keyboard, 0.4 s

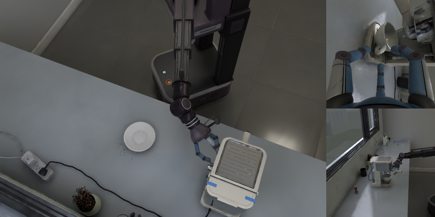R 139 1157 354, 56 47 -69, -52 -44 -73, 55, tips 0 -35 147, 31 18 147, -31 18 147. Camera 1262, -6 89 44, 100 7 0

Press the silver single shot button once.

> a8 r4 w10 k1 l1
